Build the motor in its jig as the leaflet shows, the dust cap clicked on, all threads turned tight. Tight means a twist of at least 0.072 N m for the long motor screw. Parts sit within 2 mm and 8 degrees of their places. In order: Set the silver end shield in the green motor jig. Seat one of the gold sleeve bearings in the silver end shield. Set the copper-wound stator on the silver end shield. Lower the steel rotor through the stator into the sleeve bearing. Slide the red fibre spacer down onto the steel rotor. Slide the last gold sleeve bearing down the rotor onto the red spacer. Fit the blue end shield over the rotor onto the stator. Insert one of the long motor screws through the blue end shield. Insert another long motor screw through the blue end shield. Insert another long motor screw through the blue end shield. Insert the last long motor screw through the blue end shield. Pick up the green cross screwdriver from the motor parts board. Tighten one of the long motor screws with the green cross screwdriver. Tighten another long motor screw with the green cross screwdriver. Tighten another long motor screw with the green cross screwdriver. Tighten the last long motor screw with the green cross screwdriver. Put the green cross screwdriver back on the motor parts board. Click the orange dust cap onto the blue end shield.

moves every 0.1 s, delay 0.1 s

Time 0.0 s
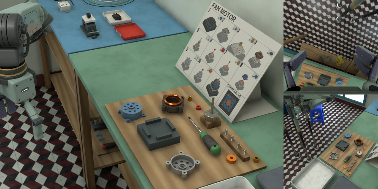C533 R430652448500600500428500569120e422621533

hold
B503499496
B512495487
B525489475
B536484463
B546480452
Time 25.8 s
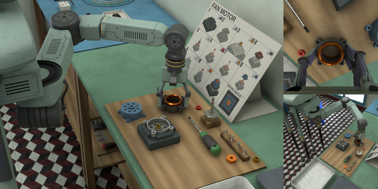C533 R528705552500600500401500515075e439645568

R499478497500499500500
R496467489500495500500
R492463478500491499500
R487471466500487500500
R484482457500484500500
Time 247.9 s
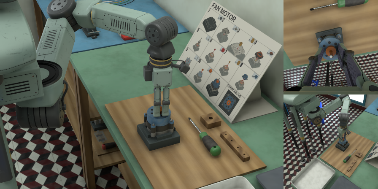C533 R514682512500600500516500401040e440631565

R501465500
R504459501
R511458502
R520463503
R528472504
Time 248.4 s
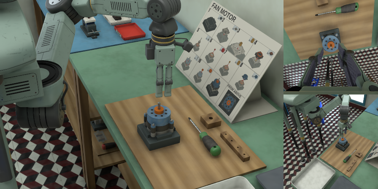C533 R516663513500600500517500401040e442623561

R529481505501500500540
R523488504
R515493503
hold
R501500500
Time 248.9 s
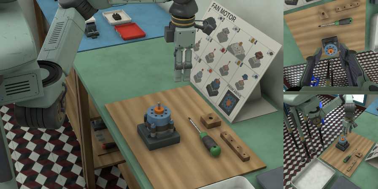C533 R528653515500600500516500401052e452617557

hold
hold
hold
hold
hold
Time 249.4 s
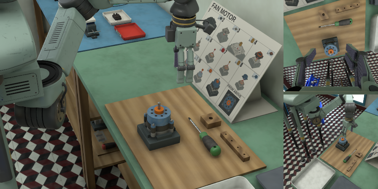C533 R528653515500600501516501401080e453617557

hold
hold
hold
hold
hold
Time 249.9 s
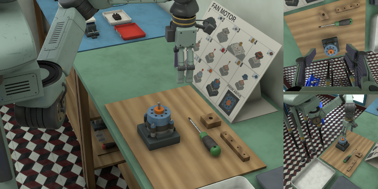C533 R528653515500600501516500401080e452617557

hold
hold
hold
hold
hold
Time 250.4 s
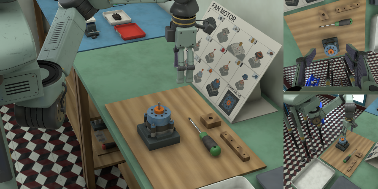C533 R528653515500600501516500401080e452617557

done
